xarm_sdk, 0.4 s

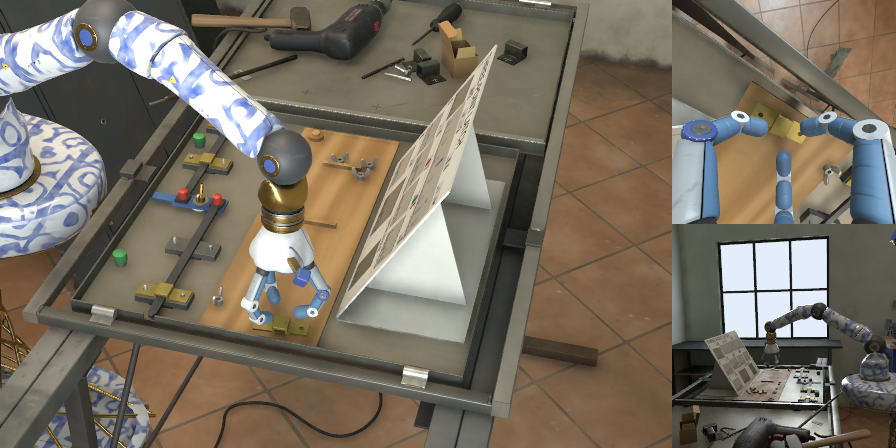R 634 -208 936, 0 -15 -99, -100 -8 1, 40, tips 0 -28 133, 24 14 133, -25 14 133. Base. Camera 1014 -1362 2024, -20 77 -61, 97 26 1
arm.set_servo_cartesian([634.2, -208.4, 935.9, 179.4, -8.5, -85.3])
arm.set_gripper_position(239)
arm.move_thumb(0.0, -27.9, 132.8)
arm.move_index(24.2, 13.6, 132.6)
arm.move_middle(-24.5, 13.9, 132.8)
base.move(0.0, 0.0, 0.0)

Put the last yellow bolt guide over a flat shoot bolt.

arm.set_servo_cartesian([632.6, -209.3, 919.7, 179.9, -8.9, -85.4])
arm.set_gripper_position(238)
arm.move_thumb(0.0, -28.1, 132.8)
arm.move_index(24.4, 13.6, 132.5)
arm.move_middle(-24.6, 13.9, 132.7)
